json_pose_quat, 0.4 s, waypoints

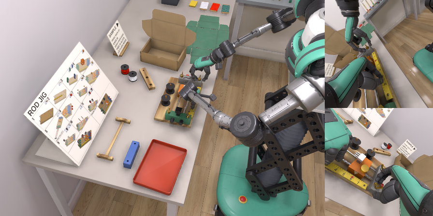R 438 -123 70, 0 0 -100, 100 -1 0, 28, tips 15 25 124, 24 67 125, 6 69 125, -10 41 66, -22 39 60. L 434 44 45, 0 0 -100, 1 100 0, 0, tips 14 -40 124, 17 -51 125, 6 -44 68, -10 -41 61, -21 -40 55. Base. Camera 315 1056 1157, 17 -64 -75, -96 -27 1
{"right": {"position": [0.438, -0.123, 0.070], "rotation": [0.002, 0.712, 0.702, -0.001], "gripper": 0.028, "thumb": [0.015, 0.025, 0.124], "index": [0.024, 0.067, 0.125], "middle": [0.006, 0.069, 0.125], "ring": [-0.010, 0.041, 0.066], "little": [-0.022, 0.039, 0.060]}, "left": {"position": [0.434, 0.044, 0.045], "rotation": [0.002, 0.005, 1.000, 0.000], "gripper": 0.000, "thumb": [0.014, -0.040, 0.124], "index": [0.017, -0.051, 0.125], "middle": [0.006, -0.044, 0.068], "ring": [-0.010, -0.041, 0.061], "little": [-0.021, -0.040, 0.055]}, "base": [0.000, 0.000, 0.000]}

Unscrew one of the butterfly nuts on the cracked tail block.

{"right": {"position": [0.439, -0.125, 0.071], "rotation": [-0.001, 0.712, 0.703, -0.005], "gripper": 0.017, "thumb": [0.015, 0.031, 0.124], "index": [0.024, 0.061, 0.126], "middle": [0.006, 0.064, 0.125], "little": [-0.021, 0.039, 0.059]}, "left": {"position": [0.433, 0.045, 0.041], "rotation": [0.001, 0.005, 1.000, 0.000], "thumb": [0.015, -0.044, 0.123], "index": [0.017, -0.046, 0.124]}}
